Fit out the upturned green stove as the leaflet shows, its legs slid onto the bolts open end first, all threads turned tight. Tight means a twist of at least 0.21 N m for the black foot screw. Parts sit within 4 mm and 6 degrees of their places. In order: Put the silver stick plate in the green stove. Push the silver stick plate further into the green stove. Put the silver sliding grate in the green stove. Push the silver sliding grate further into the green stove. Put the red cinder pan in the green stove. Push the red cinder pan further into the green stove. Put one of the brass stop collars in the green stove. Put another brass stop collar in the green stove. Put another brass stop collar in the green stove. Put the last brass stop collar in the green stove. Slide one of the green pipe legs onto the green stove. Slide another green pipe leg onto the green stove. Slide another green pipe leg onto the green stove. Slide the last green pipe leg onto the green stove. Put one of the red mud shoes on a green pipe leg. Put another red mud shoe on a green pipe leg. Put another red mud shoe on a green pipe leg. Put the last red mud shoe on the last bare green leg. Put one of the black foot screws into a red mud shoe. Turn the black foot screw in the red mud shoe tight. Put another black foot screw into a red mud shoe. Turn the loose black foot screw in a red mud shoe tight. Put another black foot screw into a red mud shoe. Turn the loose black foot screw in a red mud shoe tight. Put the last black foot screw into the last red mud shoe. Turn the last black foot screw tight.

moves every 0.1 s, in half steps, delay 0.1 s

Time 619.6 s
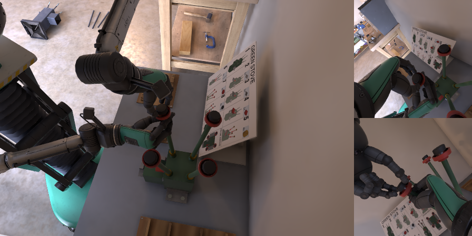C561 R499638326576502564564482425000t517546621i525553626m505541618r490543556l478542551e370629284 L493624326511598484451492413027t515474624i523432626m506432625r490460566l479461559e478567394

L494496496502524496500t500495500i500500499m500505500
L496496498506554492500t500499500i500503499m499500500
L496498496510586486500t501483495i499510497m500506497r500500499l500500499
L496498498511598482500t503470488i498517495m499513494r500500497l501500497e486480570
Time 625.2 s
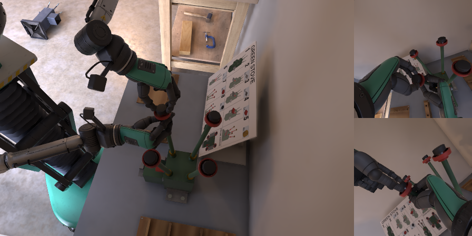C561 R499638326576502565564482425000t517546621i525553626m505541618r490543556l478542551e369629284 L494624327512598484401510487023t515474625i524434626m506436626r491460558l479460553e474562413

R475502473 L488498492494416504500t501501500i500497500m499498500e526510413
L490496490492412508500t501502500i500496500m500496500
L490496490492410512500t502503500i500495500m500495500r500500502l500500502
L490498492492410514500i500498499m501496500l500500504e506512436
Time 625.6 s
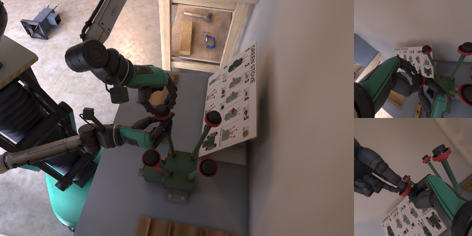C561 R499638326576502565564482425000t517546622i526553627m505542618r490543556l478542551e369629284 L494624327515598486423503436029t515476625i524431626m505433625r491460559l478460553e478566397

Re484500486 L490498492494434510500t500501500r499499504l501501503e505494456
L492496492498470504500t500499500i499501499r500500504l501501503e501492480
L490498494t499499500r500500504l501501502e500502494
Re482506489 Lr500500502l500500502e500496500
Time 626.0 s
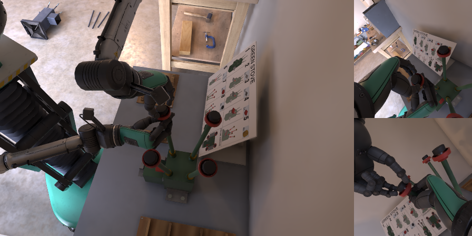C561 R499638326576502565564482425000t517546622i526553627m505542619r490543556l478542551e369628283 L494624326514598488453496412032t515477624i524430625m506430625r490460563l479461557e479565391

Lr500500502
R475502473
Ll500500501
hold
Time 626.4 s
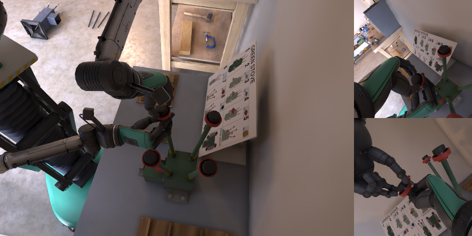C561 R499638326576502565564482425000t517546622i526553627m505542619r490543556l478542551e369629284 L494624326514598488453496412031t515477624i523430625m506430625r490460565l479461559e479565391

hold
L488494492
hold
L488494492
hold
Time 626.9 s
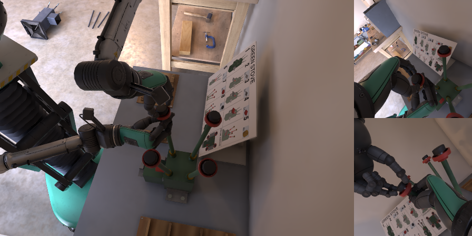C561 R499638326576502565564482425000t517546622i526553627m505542619r490543556l478542551e369629284 L493624326514598488453496412031t515477624i523430625m506430625r490460566l479461559e479565391

L490494492
Lt500498500i500501500m500502500
L490494490t500493500i500506500m500508500
L490496486t500491500i500508500m500508500e502488494
Re484504486 L488496486500502500500t501492498i500503499m500504498l500499499e502486492
L486496484500504498500t503479492i499510496m499510494r500499498l500499498e500490492
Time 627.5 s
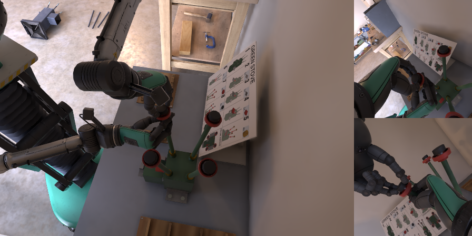C561 R499638326576502565564482425000t517546622i526553627m505542619r490543556l478542551e369630284 L493624326514598488453496412022t515471624i524432626m506434626r490460566l479461559e479563390

Re484496486 L488494484502508498500t505465484i497519493m499518491r500500497l501500497e500488496
L486494486502514498500t505464482i497523492m499522490l501499497
L486494488504532494500i496525491m500523489r500500497
L486494488506552490500t504466483r500500497l500500498
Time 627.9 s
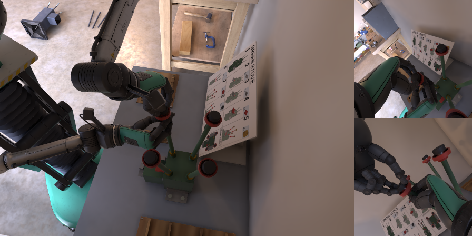C561 R499638326576502565564482425000t517546622i526553627m505542619r490543556l478542551e369629284 L493624325514598489446498416019t516467623i525431625m505433625r491460563l479460556e479562390

L486494488506564488500l500500498
L486494488506568488500r499500497l500500498e493478546
L486494488508570488500
L486494488508568488500r500499497l500499498
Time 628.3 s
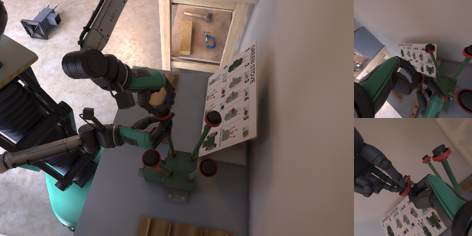C561 R499638326576502565564482425000t517546622i526553627m505542619r490543556l478542551e369629284 L493624326516598487414507449019t515467623i523432625m507433625r490460559l479460554e478558400

L486494488504546492500
L486494486500520496500
Lr500499499l500499499
hold
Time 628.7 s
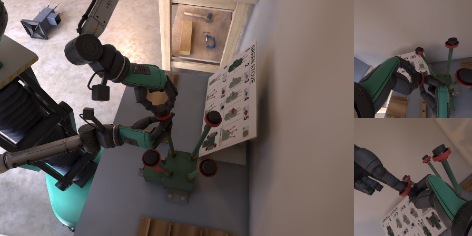C561 R499638326576503565564482425000t517546622i526553627m505542619r490543556l478542551e369629284 L493624326516598486404512474019t515467623i523432625m507433625r491459557l478459552e477558405

Lt503470486i498521493m498520491
L486494486500502500500t501487496i499509498m499509497
L488494486t500501500i499500500m501500500r500501500l500501501
L490494488i499499500m501499500
L492494490t501502500i500498500m501498500
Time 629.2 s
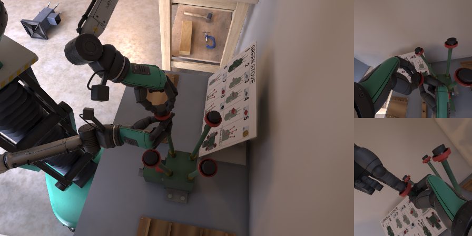C561 R499638326576502565564482425000t517546622i526553627m505542619r490543556l478542551e369629284 L493624326516598486404512474023t515469623i523430626m507431626r491459557l478459552e477558405

L494494490t501502500i500498500m500499500
L494494492t501503500i500496500m500497500
L494494494t501503500i500498500
Li500501500
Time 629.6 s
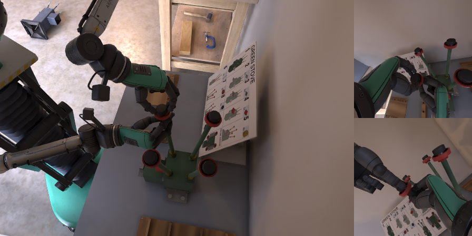C561 R499638326576502565564482425000t517546622i526553627m505542619r490543556l478542551e369629284 L493624326516598485404512474029t515472623i523427626m507429626r491459557l478459552e477558406

Li500503500m500501500
Lt500502500r500500502l501500501
Lt499503501l501502503
Lm499500500r500500505
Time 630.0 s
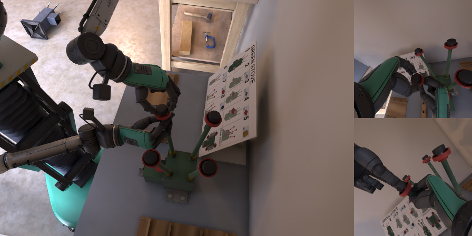C561 R499638326576502565564482425000t517546622i526553627m505542619r490543556l478542551e369629284 L493624326516598485404512474031t515476624i523429626m507429626r491460559l479460554e476558406

L490496492500496500500i500501500m499501500r499500508l500501506
L490494492496462504500r500500504l500500503
L490494492492420512500r500500502l500500502e516510432
R477502471 L490496490488398516500r500500502l500500502e512514420
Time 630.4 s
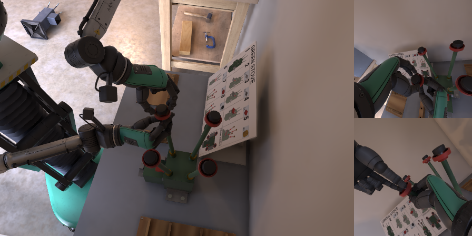C561 R499638326576502565564482425000t517546622i526553627m505542619r490543556l478542551e369629284 L493624326515598486415506447031t515477624i523430626m506430626r490460564l478461558e478559399

R477504471 L490496488488396516500e508512434
L490496490494428512500e503508454
L490496494500470504500e501500482
L492494494500494500500e500496496
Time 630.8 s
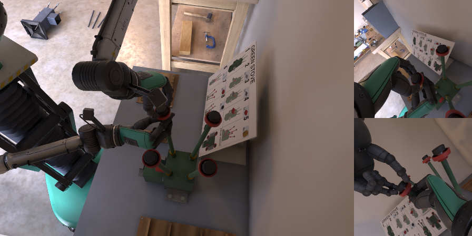C561 R499638326576502565564482425000t517546622i526553627m505542619r490543556l478542551e369629284 L493624325514598488453496412031t515477624i523430626m506430626r490460566l478461560e479560389

hold
Lt500498500i500502500m500503500
L492496490t500492500i500508500m500508500
L490496486i500507500m500506500
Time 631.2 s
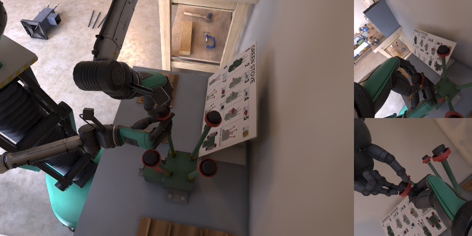C561 R499638326576502565564482425000t517546622i526553627m505542619r490543556l478542551e369629284 L493624325513598488453496412027t515474624i523431626m506432626r490460566l478461560e479560389

L488496484502502498500t501487497i499507498m500506497r500500498l501500498
L488496484500504498500t503475490i498514495m499513493r500500497
L487496482500508498500t505463481i497522491m499521489l501500497
L485494482502514498500t504465482i497523491r500500497l501500497
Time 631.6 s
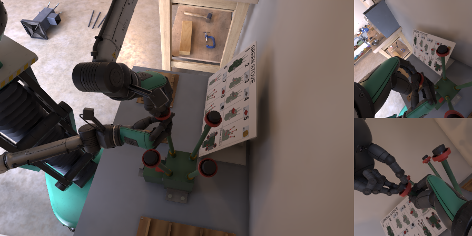C561 R499638326576502565564482425000t517546622i526553627m505542619r490543556l478542551e369629284 L493624325514598489450497414019t516466623i524431626m506432625r490460564l479461557e479560389

L486494484504532494500t504465482i497527490m500524489r500500497
L486494486506554490500r500500497l501500498
L486494488506566488500r500500497l500500498
L486494486506568488500i495526490m497525488l500500498e495482542
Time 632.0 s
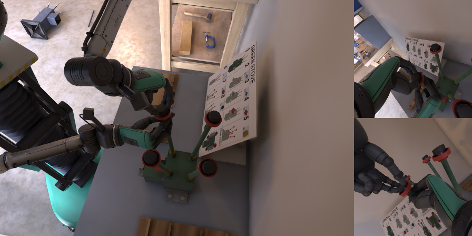C561 R499638326576502565564482425000t517546622i526553627m505542619r490543556l478542551e369629284 L493624326515598488425504434019t516467623i526432626m509432626r490460561l479461555e479559394

L488494484508570488500r500499497l500500498e493480548
L488494484508570488500e489488552
L486494484504548492500t501464481r500499498l500499498e491494538
L487492480500522496500
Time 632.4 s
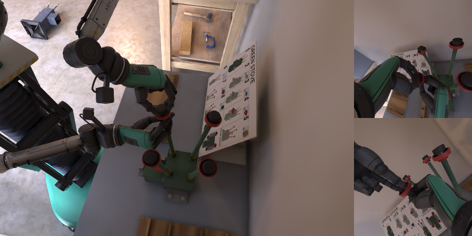C561 R499638326576502565564482425000t517546622i526553627m505542619r490543556l478542551e369629284 L492624327516598486405512472019t521467623i525432626m508434625r490459557l479460552e477556404

L487492478
Lt497464481m498522489r499499499l500499499
Lt498469485i496522492m498519491
Lt498486496i499510498m499508497r500499500
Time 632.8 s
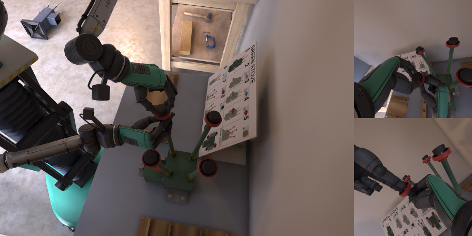C561 R499638326576502565564482425000t517546622i526553627m505542619r490543556l478542551e369629284 L492624327516598486405512473019t521467623i523431626m506434625r490458556l478459551e477556404

L489492480t500501500i501500500m501500500r501501501l500501501
L491492482t500502500i501499500m501499500
L494494484500502498500t500502500i500499500m501498500
L494494486500500500500t500502500i500498500m501499500
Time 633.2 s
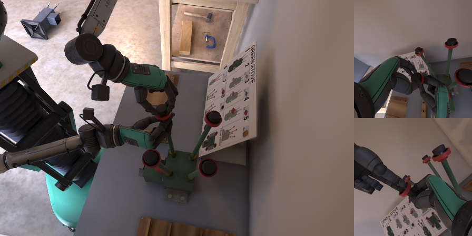C561 R499638326576502565564482425000t517546622i526553627m505542619r490543556l478542551e369629284 L493624326516598485404512473023t521469624i525430626m507431626r491459557l478460552e477556404

L494494490t500505500i500496500m501497499
Lt497507500i500498499m500497499r499500503l500500503
L492496494500500498500t496506500i499501499r499501504
Lt495504501i499502500m499500500l500499504
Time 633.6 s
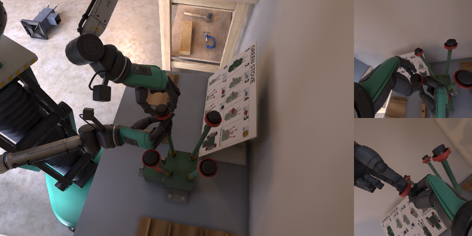C561 R499638326576502565564482425000t517546622i526553627m505542619r490543556l478542551e369629284 L493624325516598485404511473033t518476624i524428625m507427625r490460561l478460555e477556405

L492496492m499502500r500500505l501501504
Ll501501504
Lt499500500m500501500r500499503
Rt503529483i492478490m500495497 Lr500500502
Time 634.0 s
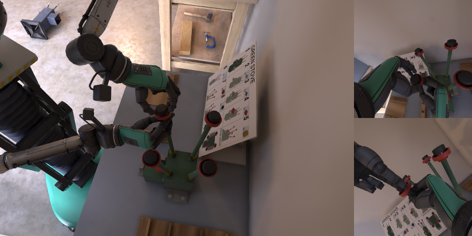C561 R499638326576502565564482425000t517546622i526553627m505542619r490543556l478542551e369629284 L493624325516598485404512473033t516477625i524429626m506429625r490460565l479461559e477556405

R479502471t501513495i497490497m500498499 L490492492l500500501
R479502473t500499500i499500500m500500499 L490490492
R481502475i499501500m500501500 L490486494
R483504478t500500499i499500500m500501499 L490486496
R488502484t499502499i500502500m500500498 L492486496
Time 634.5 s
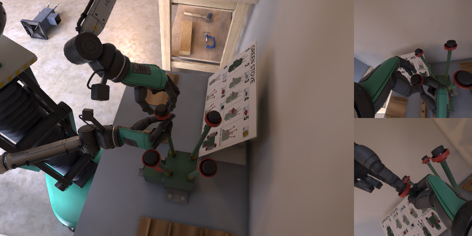C561 R498638324577502564564482425000t517539624i526556627m505548622r490543556l478542551e369629283 L492622325516598485404512473033t515477624i524429626m506429625r490460566l478461560e477555405

R492502488t500501498i500504499m500501497 L494486498500500500500
R496502490t499492500i499512498m500511500r500499502l500499501 L496486500
R496502492t498482500i498512496m501521501r500498506l501498505 L498488500
R498502496t498478500i499513498m501524501r500499505l500498504 L498490500
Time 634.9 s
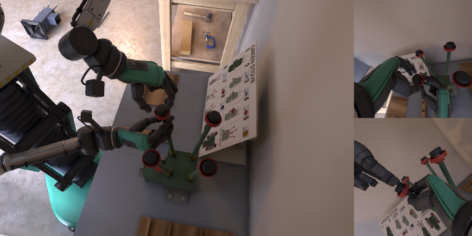C561 R498639323577502564563481425016t516531624i525565625m505560623r490542558l478541552e369629283 L492619325516598485404512473033t515477624i524429626m506429625r490460566l478461560e476555406

Rt499487500i499507500m501514502r500497504l501498504 L498494500
R504498502t500498501i500503501m501503502r500498504l500499505
Rt500504501
R500500502
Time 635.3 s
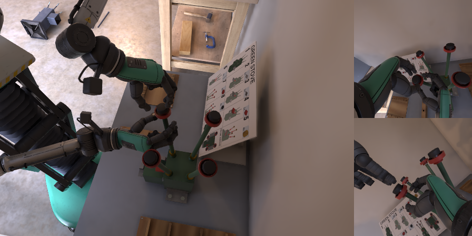C561 R498639323577502564563481425038t515519624i524572625m506573625r490539563l478539558e369629283 L492618325516598485404512473033t515477624i524429626m506429625r490460566l478461560e476554406

Rm500499500r500501501
Rr500501501
Rr500501501
hold
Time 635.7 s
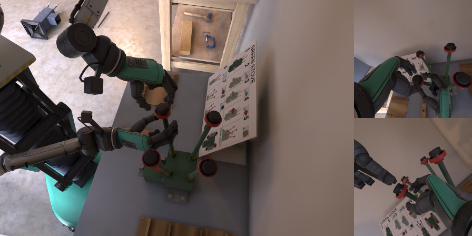C561 R498639323577502564563481425035t515522624i524572625m506572625r490540565l478539560e369629283 L492618325516598485404512473033t515477624i524429626m506429625r490460566l478461560e476554406

Rr500500501 L504500504
L508502506
hold
hold
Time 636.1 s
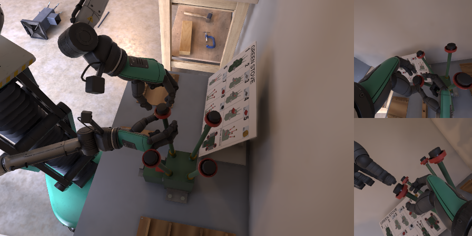C561 R498639324577502564563481425035t515522624i524572625m506572625r490540566l478539560e369629283 L493619326516598485404512473033t515477624i524429626m506429625r490460566l478461560e476555407

R498498498t500499500m500501500 L500494500
R486498488t500495500i500504500m500505500 L498462502t500505500i500495500m500494500
R469500479 L498428504e492470514
R447502479i500504500m500503500 L496408502e490460512
